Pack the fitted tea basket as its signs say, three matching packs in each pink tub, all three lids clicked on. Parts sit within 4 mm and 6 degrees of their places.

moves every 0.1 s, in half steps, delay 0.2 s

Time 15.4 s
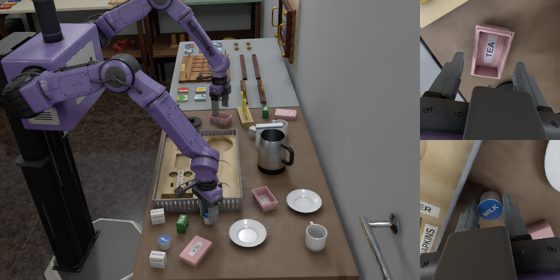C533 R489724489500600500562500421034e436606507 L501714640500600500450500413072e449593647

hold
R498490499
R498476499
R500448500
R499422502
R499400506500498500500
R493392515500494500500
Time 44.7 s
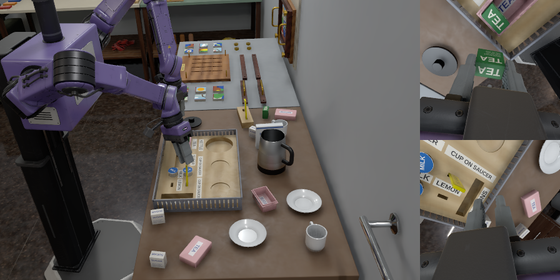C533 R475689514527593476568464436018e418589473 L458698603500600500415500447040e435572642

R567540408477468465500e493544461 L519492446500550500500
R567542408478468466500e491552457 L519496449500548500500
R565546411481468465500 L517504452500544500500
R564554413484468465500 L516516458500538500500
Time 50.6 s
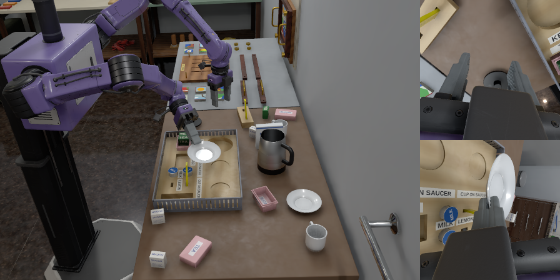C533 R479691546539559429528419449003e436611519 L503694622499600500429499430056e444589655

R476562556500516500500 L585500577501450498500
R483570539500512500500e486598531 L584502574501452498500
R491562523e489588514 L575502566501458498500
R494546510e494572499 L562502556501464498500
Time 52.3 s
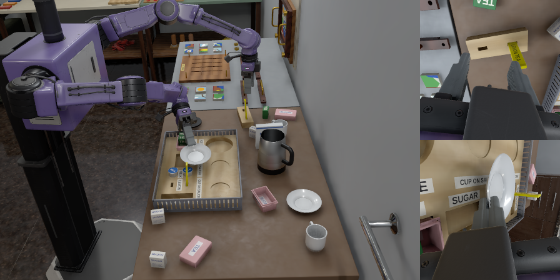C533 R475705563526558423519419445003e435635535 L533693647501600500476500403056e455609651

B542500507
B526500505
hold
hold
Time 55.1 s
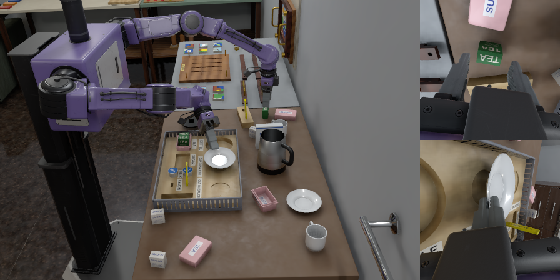C533 R495709561527559424520419445003e456639532 L551711648500600500478500402056e475620648

R500508500
hold
R500500500
hold
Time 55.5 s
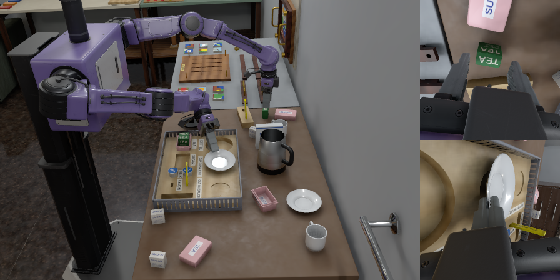C533 R495713562527559424520419445003e454644533 L551712648500600500478500402056e475622647

hold
hold
Re497516493
Re495528490
R500506500 L499504502
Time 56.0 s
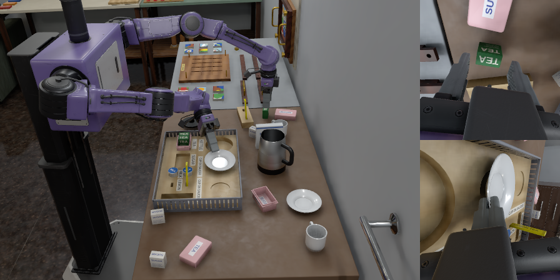C533 R495713562527559424520419445003e454644533 L551712648500600500478500403056e475622647

R499512497499500502500 L497512501
R499520497 L497524501
R498522499 L497536501
R500518500 L500538500
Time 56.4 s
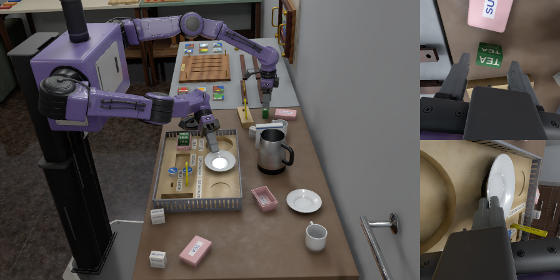C533 R495714562527559424520419445003e453648532 L551713648500600500478500403056e475622647

L500534500
L501522498
L501512498
L501506498
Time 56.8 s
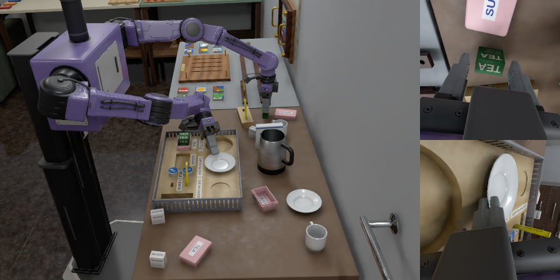C533 R495716562527558423520418446004e451650534 L551719648500600500478500403056e475627646

hold
hold
L500500500500502500482
hold
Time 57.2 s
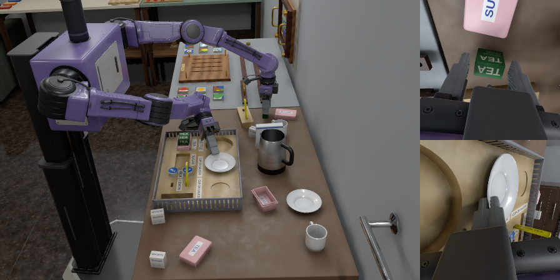C533 R495716562527558423520418446004e451650534 L551720648500600500478500403056e475628645

hold
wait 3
R498504499503500502510 L500488500
R498502499503500502509 L500472500
R498498503506500501500e504502489 L499442497
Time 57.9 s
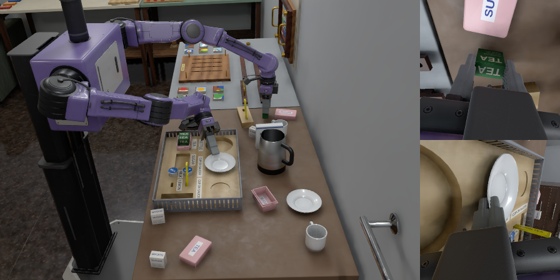C533 R495716562527558423520418446004e451650534 L551720648500600500477500403040e475628646

R497492510510500503500e506498487 L493416496500502500500
R494486517516500505500e511492486 L487396490500506500500
R491480523517500506500e512486484 L478388482500510500500
R492468516513500506500e515476483 L466392475500514500500
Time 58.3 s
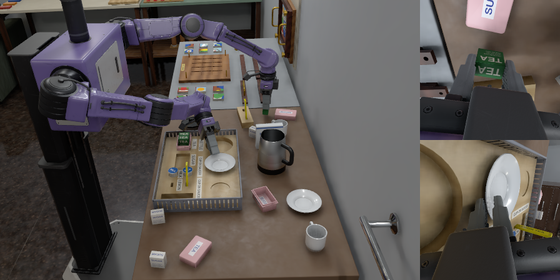C533 R495716563526560424521420444013e452650532 L551713648500600500477500403040e475621648

R497454510510500503500e519464484 L457402467499518502500
R504434498506496501500e527440474 L446416458499522502500
R512424488508490502500e532430459 L436428452501528503500
R520436475509480505500e531438437 L426440441502534501500e454420521
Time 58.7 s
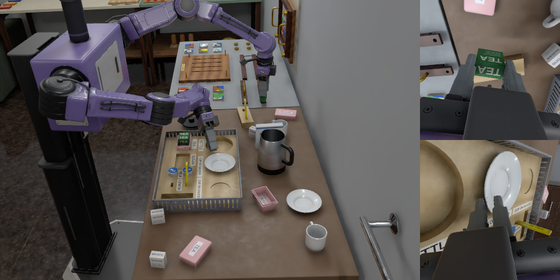C533 R494712566525567430524425438013e454647530 L547695644501600500470500405040e471603652

R530458462514472508500e526460418 L415452432502538501500
R538484453515464509500 L404466423499542502500
R544498450519460511540 L397476419499546502500
R544508447519458511540 L392488416499548502500
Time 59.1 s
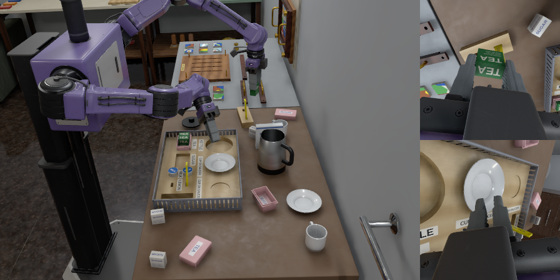C533 R496701563529571436531429436013e459637521 L535685636501600500454501411040e464589655

R544508447518458513540e488532388 L389498412499550502500
R543510449518458513527e482530394 L386508410501550503500
R543508449517458515500e478524400 L386516410501550503500
R544510447516456517500e475516406 L385520412500550500500
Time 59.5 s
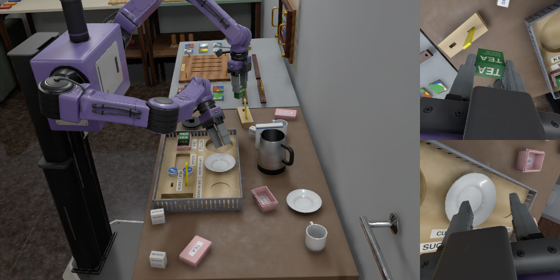C533 R503701555536578449547437438054e460639503 L521682625501600500436500423040e457580656

R542508446515456518500e473510413 L387524413500550500500
R542508446513456517500e472508422 L387526413500550500500
R539506447512456519500e473504432 L387526413499550502500
R538508446512456519500e473504440 L387530413499550502500
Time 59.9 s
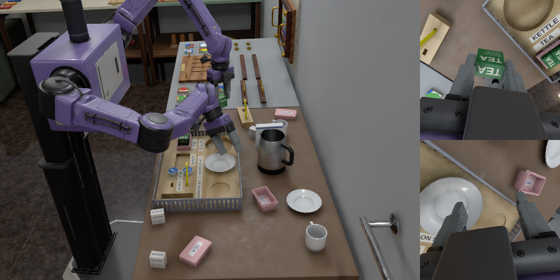C533 R510703546539586468569450448072e456643487 L500685608501600500415501447040e454575653

R538508446511456521500e475500448 L389532412499550502500
R538508446509458520500e478502459 L392540416499548502500
R538506446508458521500e482500468 L397544419499546502500
R536508445505456522500e487502478 L412550433499538502500
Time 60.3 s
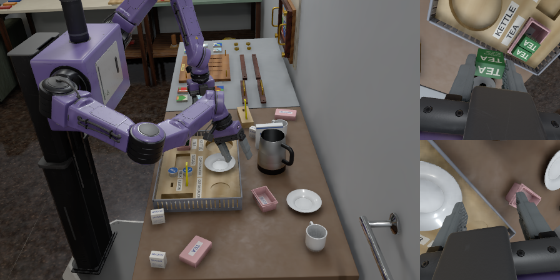C533 R517704537535592484585461464072e451643476 L482689594500600500404501473040e455573644

R536506445505456522500 L433550448499530502500
R536508445504456521500 L460546469
R536506445503456523500 L479536485
R536506445500456523500 L493524496
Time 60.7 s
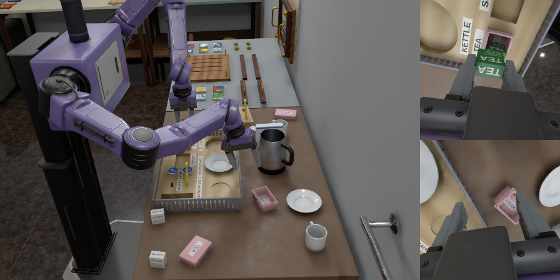C533 R523706528526596495595474484072e449644472 L467697582500600501400500496040e458574630

R537506443498456522500 L498512499498502499500
R535506442498458522500
R534508443497460521500e520502547 L500500500
R528518449496464519500 L500498500500500500500
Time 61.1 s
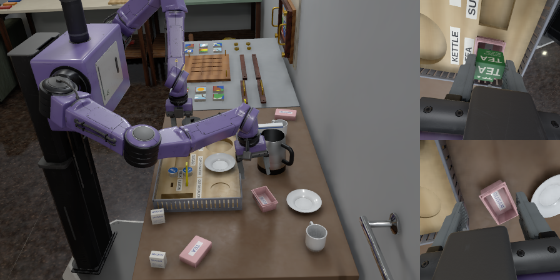C533 R528707520515599500599485505072e450643474 L464702580500600500400500500040e459576624

R522530460496470514500
R514536473497480510500
R507532485
R501522494
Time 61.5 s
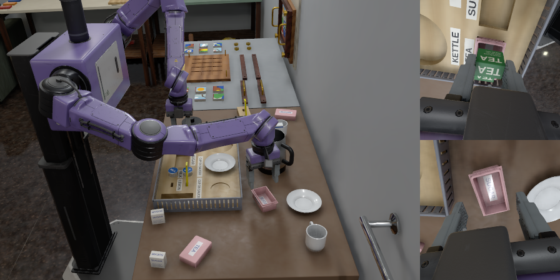C533 R534709510502600501596498529072e454643482 L464702580500600500400500501040e459575624

hold
L500500500
hold
hold
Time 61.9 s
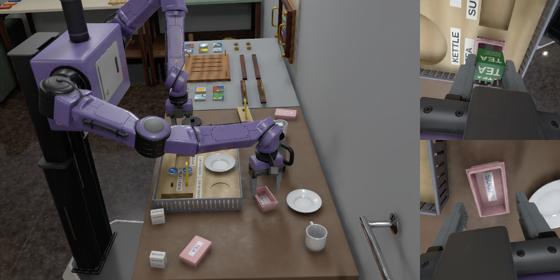C533 R534714508500600500594500533072e455644486 L464702580500600500400500500040e459575624

R501508503 L501506503
R502520504 L501514503e508510495
R501538505 L501522503e510514487
R501548503 L500528500e511518481
R499546502 L500532500
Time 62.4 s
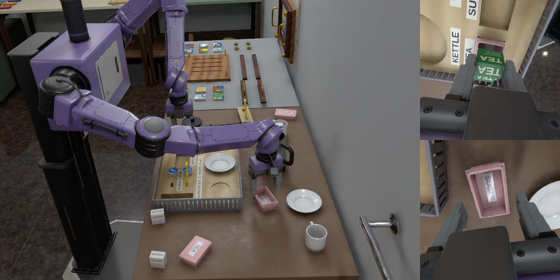C533 R535715508500600500594500533072e455644486 L464703580500600500400500500040e460576624

R499536502 L498536499
R500522500 L499538502
R500512500500500500481 L500538500
L500534500
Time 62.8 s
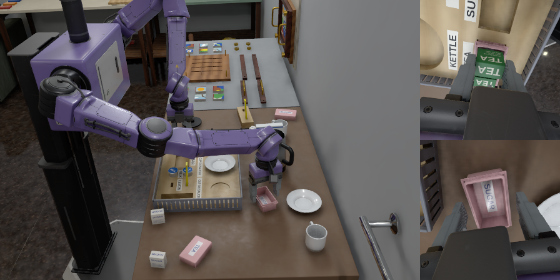C533 R535722509500600500594500533072e455647490 L464708581500600500400500500040e461579620

L500526500
L500516500
hold
L500502500
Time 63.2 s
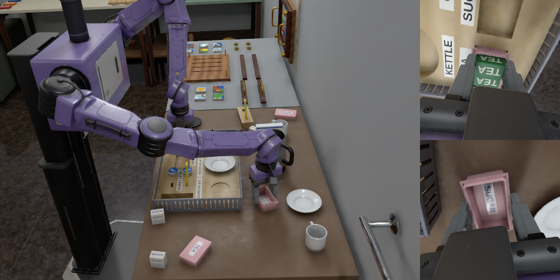C533 R535723509500600500594500533055e455647491 L464714581500600500400500501040e463582615

hold
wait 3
R500490500 L500500500500500500510
R500474500 L500498500
R496446502 L500490500
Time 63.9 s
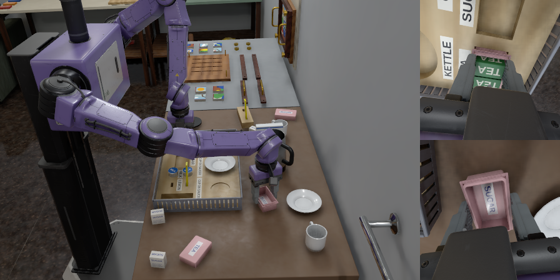C533 R535724509500600500594500533055e455647491 L464715581500600500400500500040e463583614

R491422506e492480455 L500476500
R476410516500504500500e488476442 L500450500
R462412528500506500500 L503426502
R441428544500508500500 L515416507500504500500
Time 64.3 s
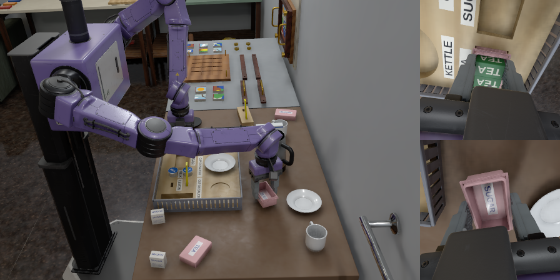C533 R534717509500600500594500533055e455645487 L464713581500600500400500500040e463582615

R421448557500510500500 L529422513500510500500
R404472570499512502500e474494447 L557452522502518501500e504504586
R391488579501516503500e475502457 L581482532502522501506e520528580
R384500584501516503500e479506469 L603508539502528501500e533550573
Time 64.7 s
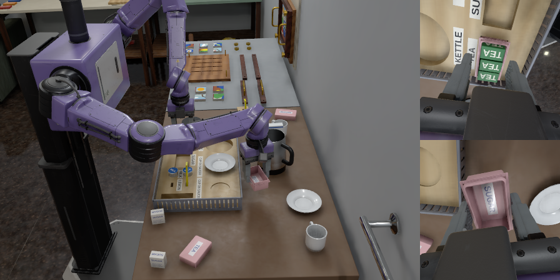C533 R527704515501600500596499529055e452641476 L466701581500600500400500502050e460576627

R385504587501516503500e484502476 L616522547500532500500e534560567
R382504587501516503500e490500485 L622528550500534500500e533566562
R382504587501516503500e496500495 L625528552501534498500e530568555
R382502587501516503500e502500504 L626528550501534498500
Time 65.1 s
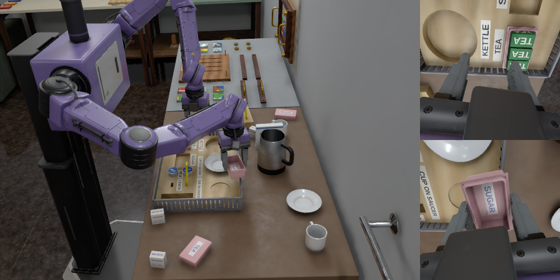C533 R509703528501600500598499521055e448642470 L481700587499600500401499517056e464582640

R382502587501516503500e507500511 L627528549499534497500
R382504587501516503500e512500519 L625528548499534497500
R383506586502516501500e516502528 L625528548499534497500
R387514583502516501500e519504537 L623526548499534497500
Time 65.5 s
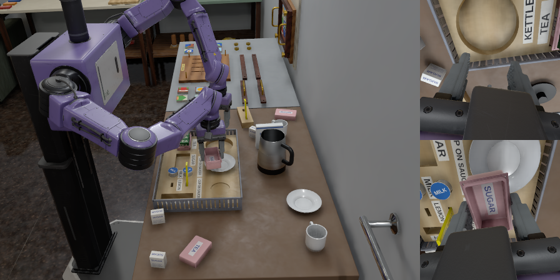C533 R490703542501600500599500512055e448641470 L501704595499600500407499536056e468594648

R395524577500514500500e519514542 L619526546500534500500
R416540562499512502500e515524542 L605522540500530500500
R441552544499508502500e505534534 L588518532499524497500
R467552524 L564514522499518497500
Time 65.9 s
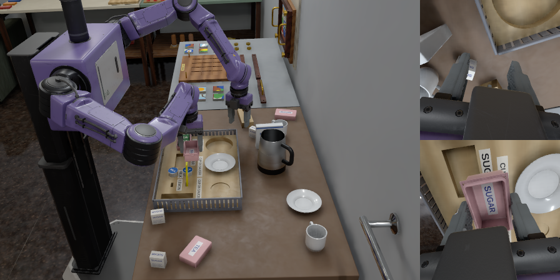C533 R472705556501600500600499503055e451642475 L521709603499600500415499553056e472606651

R484540511502502501500 L544508512499512497500
R493524503 L523504505
hold
hold
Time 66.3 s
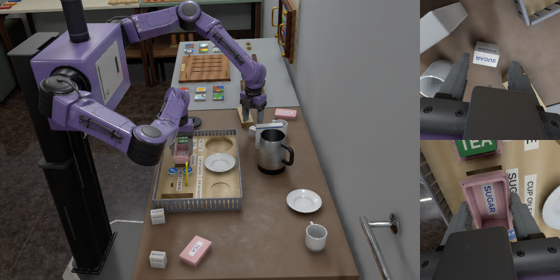C533 R464713561500600499600500500055e452647479 L533711608499600500422499563056e474614649

hold
hold
R501504498 L500508500
R501510498 L500516500
R501518498 L500532500
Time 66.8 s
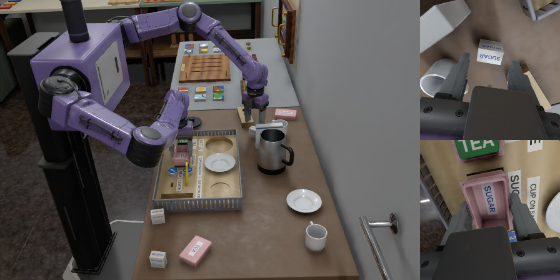C533 R464714561500600500600500499055e451648479 L535712608500600500423500564056e474614648

R500522500 L500540500500502500500
R500522500 L500540500
R500518500 L500530500
R500512500 L500518500
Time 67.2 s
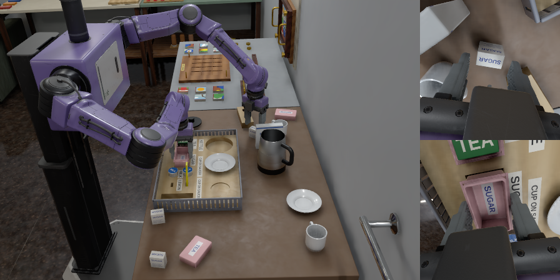C533 R464717561500600500600500499055e451649479 L535716608500600500423500564056e475617647

L500510500
hold
hold
hold
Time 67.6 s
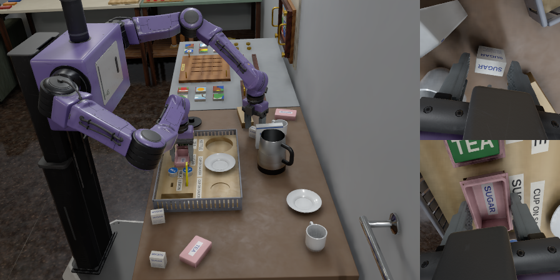C533 R464719561500600500600500499055e451650480 L535720608500600500423500564056e475619646

L500500500500500500482
hold
hold
hold
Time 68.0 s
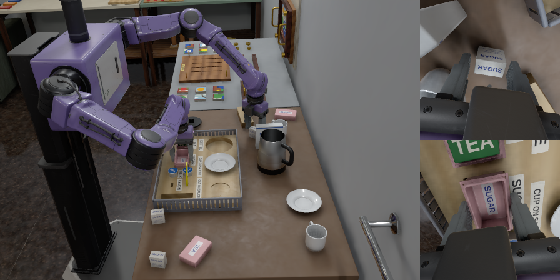C533 R464719561500600500600500499055e450650480 L535720608500600500423500564040e475619646

hold
hold
R500500500500500500511
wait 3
R500494500e498504499 L499492502
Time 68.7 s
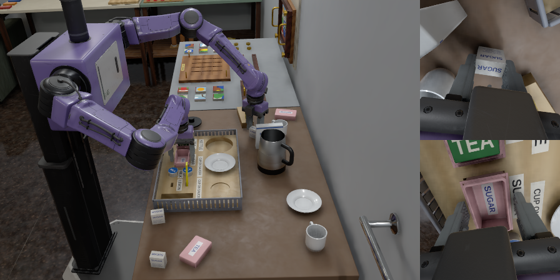C533 R464719561500600500600500499066e450650480 L535720608500600500423500564040e475619646

R500484500e499498497 L499480502
R500462500e505484496 L496460500500498500500
R501434498e511464493 L491436495
R511414493500500496500e513450487 L479420488500494500500
R528404484499502490500e510444480 L462414477500490500500
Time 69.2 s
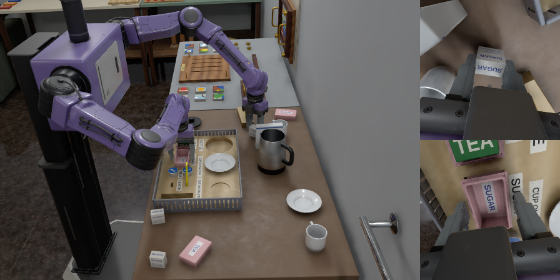C533 R464717561500600500600500499066e450649479 L535718608500600500423500564040e475618647

R551414470500504484500e502448473 L441420467500484500500
R574434456499508478500e493460465 L422432455500478500500
R595462443499510471460e484478460 L405444445500474500500
R612484434497510466460e478492459 L391458437502470501500
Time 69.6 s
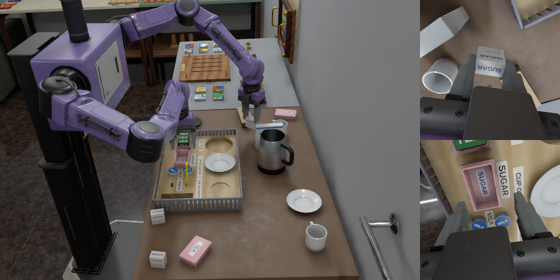C533 R468703559504600500600496499066e452641476 L530705605500600500420500560040e473607650

R622500429498512461469e476502462 L381470430501466503500
R627508425496512460500e475508464 L374480426501464503500
R628510423496512460500e475514468 L371488424499464502500
R629510421494512459500e478516475 L371496424499464502500
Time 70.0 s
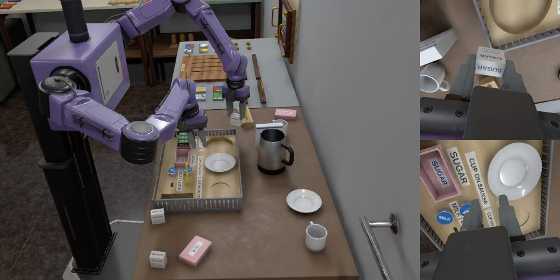C533 R485698550521598499597479493025e449638470 L513697596501600500412501547040e469595650

R628508423494512459500e482512480 L370502426499464502500
R629508421494512459500e485514486 L370506426501464503500
R628508423493512458500e489514491 L372512425501464503500
R629508421493512458500e494514499 L376518427499466502500
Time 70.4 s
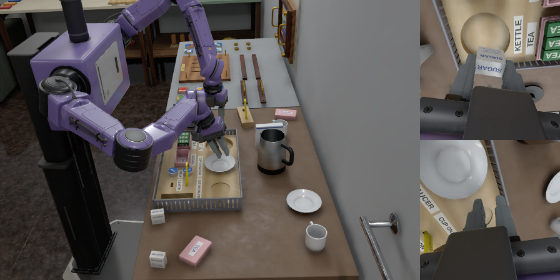C533 R505700537542591494590458487018e446640465 L493695584501600500404501528040e465585641

R626508422493512458500e500514504 L388530435499468502500
R626508422492512460500e503514511 L407538449499474502500
R622518426490510462500e507518519 L436544463500482500500
R614530431489510463500e511524528 L465540481
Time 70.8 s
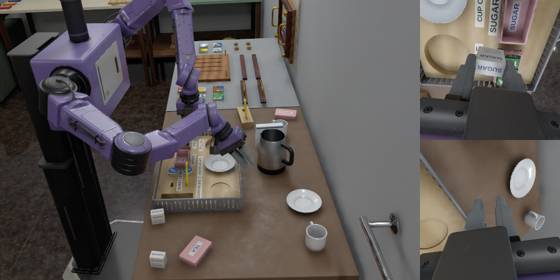C533 R526701524560579487577438483018e444642465 L473698572500600500400500509040e462578625

R594546445491508469500e513528533 L485530493
R567558459494506475500e510532534 L497516498499500502500
R541560475e507528530
R519552488e503524523 L500502500
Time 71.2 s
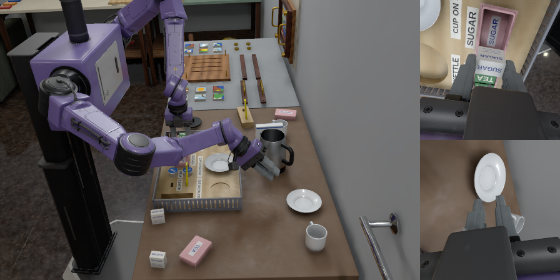C533 R545705512574564479562423483018e446646469 L464704567501600500400501501040e460579613

R508534495499500497500
hold
hold
hold
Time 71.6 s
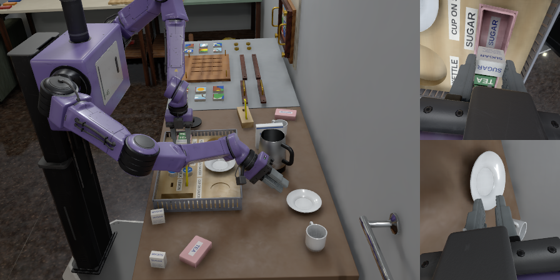C533 R551713509577559477557419483018e447650473 L464705567500600500400500501040e461580613

hold
R501510503 L499506502
R505520503 L497512501
R505534503 L499522502
R508542502 L499528502
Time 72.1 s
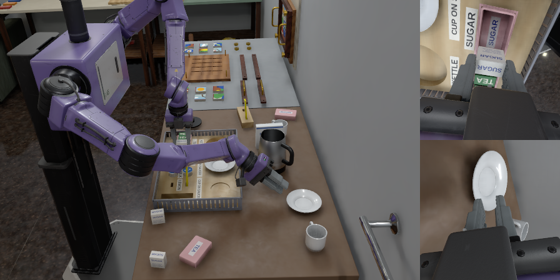C533 R551714509577559477557419483018e447650473 L464705567500600500400500501040e461580613

R510542499 L501534503e509520482
R514532497 L499536502e508522479
R515522495 L499532502e507522481
R515516495 L499526502e504516481
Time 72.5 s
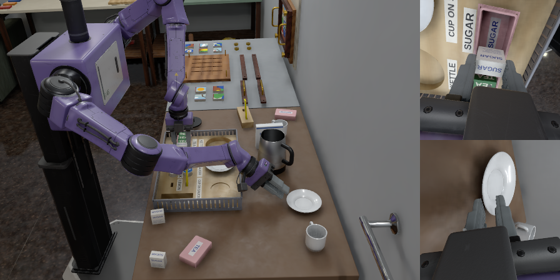C533 R552720509577559477557419483018e448652477 L464710568500600500400500501040e461582610

R511510497 L499516502e502510489
R508506498 L500508500e501506494
Le501502498
hold
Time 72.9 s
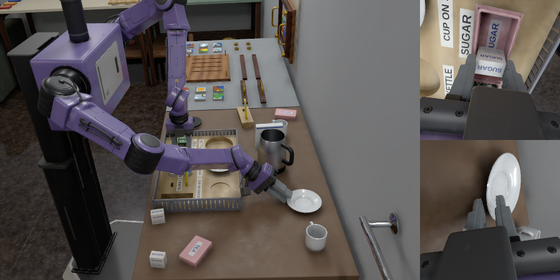C533 R554723509577559477557419483018e449653480 L464714568500600500400500501040e462585607

hold
R498500499500500500482
hold
hold
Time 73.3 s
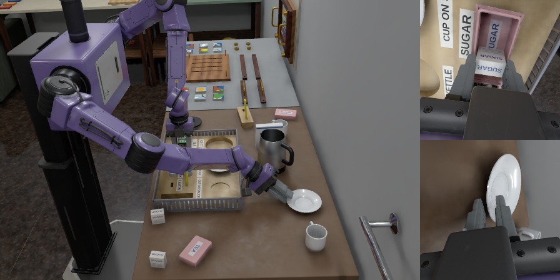C533 R555724509577559477557419483018e449654481 L464715568500600500400500501040e463585607

R500500500
hold
hold
L500500500500502500510
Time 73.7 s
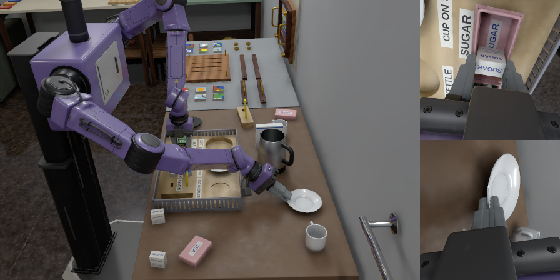C533 R555723508578559477556419484004e449654481 L464715568500600500400500501040e463585607

hold
hold
L500500500500500500500
R500496500 L500494500
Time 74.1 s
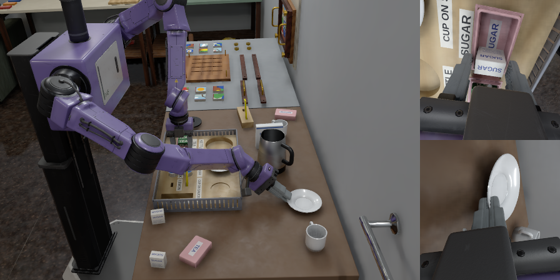C533 R555723508578558477556419484004e449654481 L464715568500600500400500501050e462585607

R500484500 L500482500
R492462502502502501500 L503458502
R481438505500506500500e493482465 L508430507
R455422513501512498500e486484457 L518418520500498500500
R424420524498520499500e481492458 L535424540
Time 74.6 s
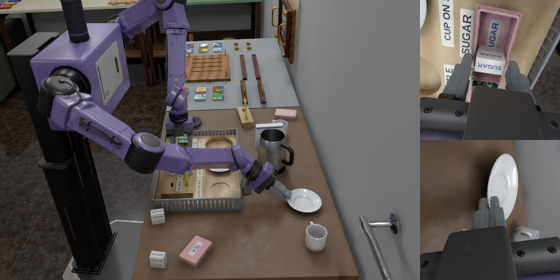C533 R555722508577559477557419483003e449653480 L464712568500600500400500501050e462584609

R396430533500528500500e478504466 L558444563500496500480
R378442539498534499500e479518480 L580466584500496500500
R369452540498536499500e479530492 L594480599500494500500
R365456542498538499500e481540505 L599488607500494500500
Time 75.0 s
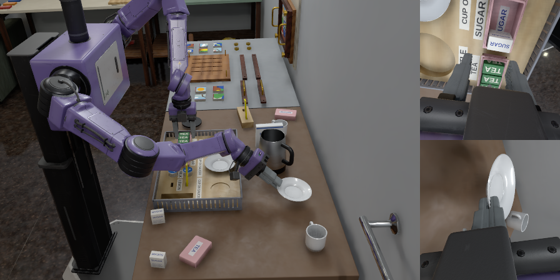C533 R544710512575559470555419478003e446651473 L469700573500600500400500500049e461577622

R362458543500538500500e481552516 L600490609500494500500
R361460545500538500500e477566530 L600490609502494501500
R365464542498536499500e467584543 L603490609503494499500
R370474541498534499500e449604561 L603490609503494499500
